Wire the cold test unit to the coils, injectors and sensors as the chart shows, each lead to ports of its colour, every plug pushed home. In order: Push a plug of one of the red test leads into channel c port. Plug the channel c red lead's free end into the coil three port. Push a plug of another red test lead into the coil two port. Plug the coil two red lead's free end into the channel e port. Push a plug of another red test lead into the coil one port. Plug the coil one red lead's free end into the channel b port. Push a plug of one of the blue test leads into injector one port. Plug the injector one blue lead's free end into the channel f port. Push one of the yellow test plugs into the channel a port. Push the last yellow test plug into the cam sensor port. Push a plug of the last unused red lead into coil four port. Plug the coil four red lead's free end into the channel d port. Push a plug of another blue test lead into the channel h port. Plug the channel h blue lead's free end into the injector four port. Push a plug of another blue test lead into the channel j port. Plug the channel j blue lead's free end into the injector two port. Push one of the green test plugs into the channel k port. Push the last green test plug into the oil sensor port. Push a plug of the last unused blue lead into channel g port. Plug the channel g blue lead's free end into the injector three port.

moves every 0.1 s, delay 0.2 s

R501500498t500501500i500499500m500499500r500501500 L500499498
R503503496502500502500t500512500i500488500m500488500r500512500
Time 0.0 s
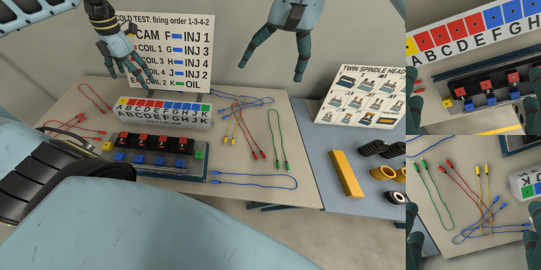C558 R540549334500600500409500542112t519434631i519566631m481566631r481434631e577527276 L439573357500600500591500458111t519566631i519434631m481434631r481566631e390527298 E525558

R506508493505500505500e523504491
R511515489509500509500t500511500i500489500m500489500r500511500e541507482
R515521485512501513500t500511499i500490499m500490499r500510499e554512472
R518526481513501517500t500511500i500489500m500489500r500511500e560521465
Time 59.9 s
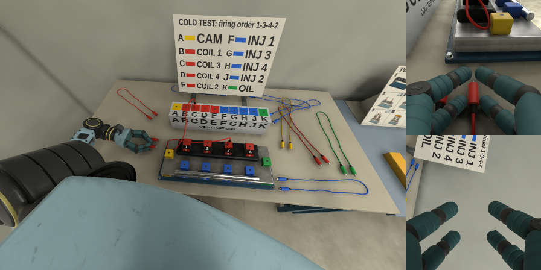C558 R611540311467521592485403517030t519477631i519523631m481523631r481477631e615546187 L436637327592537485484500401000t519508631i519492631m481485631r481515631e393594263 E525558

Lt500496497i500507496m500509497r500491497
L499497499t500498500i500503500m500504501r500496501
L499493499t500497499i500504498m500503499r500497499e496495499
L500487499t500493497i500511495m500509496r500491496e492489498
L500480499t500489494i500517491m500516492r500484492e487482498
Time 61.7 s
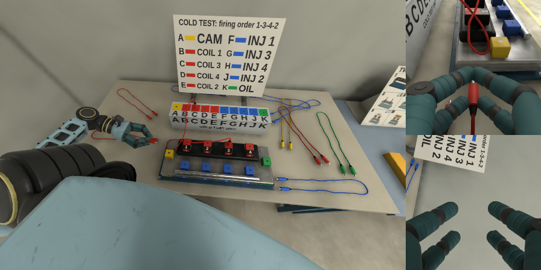C558 R611540311467521592485403517030t519477631i519523631m481523631r481477631e615546187 L443624327586549485485496401000t519505630i519494631m481488630r481512630e384580262 E525558

L542478501499497524500e488466532
L543478501499497524500e489457544
L544478500499497523500
L546479499499497523500
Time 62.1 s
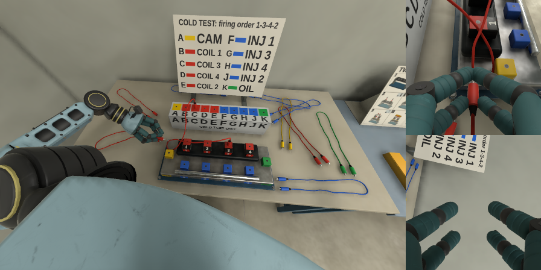C558 R611540311467521592485403517030t519477631i519523631m481523631r481477631e615546187 L456617328569571486489490401000t519505630i519494631m481488630r481512630e380568272 E525558

L547480499500497523500
L547481497500496524500
L546483495501496524500r500485493
L545485493501495524500m500515493
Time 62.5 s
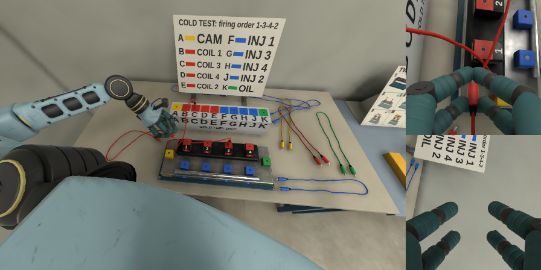C558 R611540311467521592485403517030t519477631i519523631m481523631r481477631e615546187 L473610328543589487497487401000t519505630i519494631m481488630r481512630e384555295 E525558

L544486491502496524500
L543487490502496524500e574452560
L542488489502496523500e580454548
L541488489503495523500
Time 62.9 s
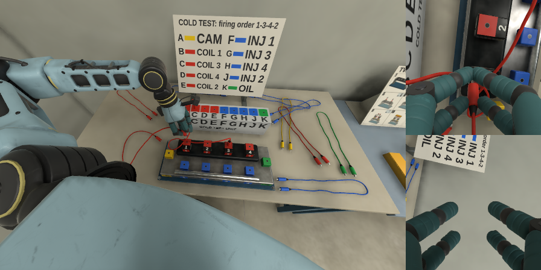C558 R611540311467521592485403517030t519477631i519523631m481523631r481477631e615546187 L485606326520597489504488401000t519505630i519494631m481488630r481512630e403539319 E525558

L539489489503495523500
L536491490504496522500
L532494491504496520500
L525500493503497516500
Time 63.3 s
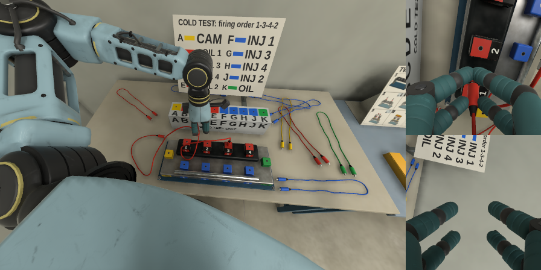C558 R611540310467521592485403517030t519477631i519523631m481523631r481477631e614546187 L498602323492599493512494401000t519505630i519494631m481488630r481512630e431527329 E525558

L517504494502498512500
L509504496
hold
hold
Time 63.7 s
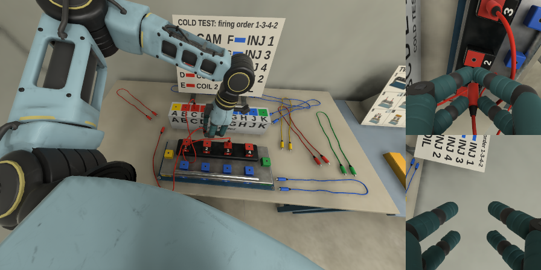C558 R611540310467521592485403517030t519477631i519523631m481523631r481477631e614546187 L506602320473596495516500401000t519505630i519494631m481488630r481512630e448526330 E525558

hold
hold
L499500500
hold
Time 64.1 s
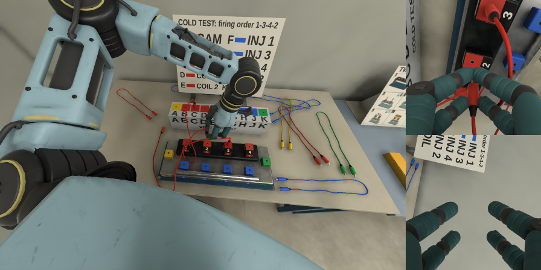C558 R611540310467521592485403517030t519477631i519523631m481523631r481477631e614546187 L507602320473596495516500401000t519505630i519494631m481488630r481512630e449526330 E525558

hold
L498501500
L498507500t500483491i500527483m500526486r500475486
L498515500t500475483i500538469m500537473r500463473
L498521500501499500500t500474481i500539467m500538471r500462471
L498522500t500474481m500538471r500462471e507507502
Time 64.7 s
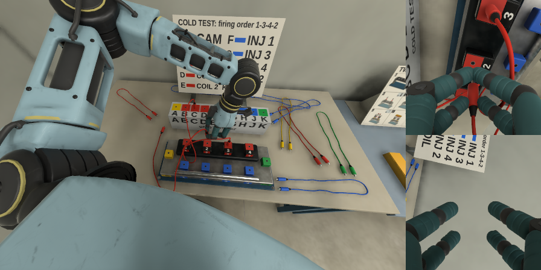C558 R611540310467521592485403517030t519477631i519523631m481523631r481477631e614546187 L507604320473596495516500401000t519504630i519495630m481489630r481512630e449527331 E525558

L498519500t500474482r500462471
L498515500500500500500
L498511499
L499508499
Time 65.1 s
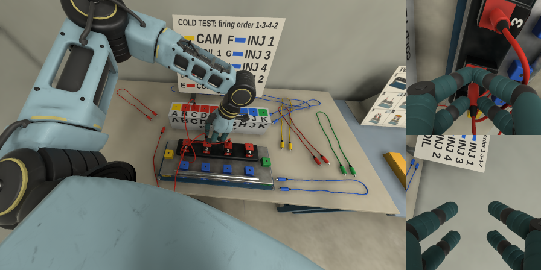C558 R611540310467521592485403517030t519477631i519523631m481523631r481477631e614546187 L506611321472596496517501401000t519504629i519495630m481489630r481511630e451529331 E525558

L499505500
hold
hold
hold
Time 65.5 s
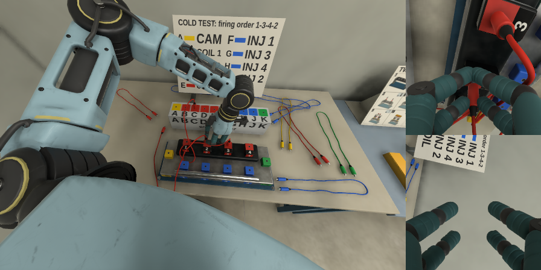C558 R611540310467521592485403517030t519477631i519523631m481523631r481477631e614546187 L506614321472596495517500401000t519504629i519495630m481489630r481511630e452530332 E525558

L499502500
L500504500
L501507500
L501510500
L500512500
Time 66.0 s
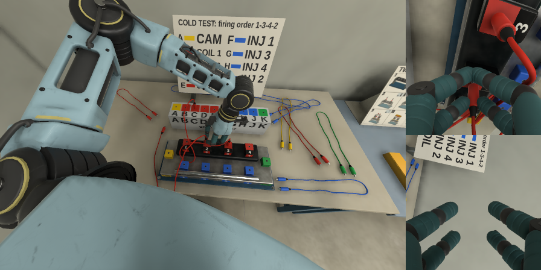C558 R611540310467521592485403517030t519477631i519523631m481523631r481477631e614546187 L507614321472596496517500401000t519504629i519495630m481489630r481511630e452531332 E525558

L499513500
hold
hold
hold
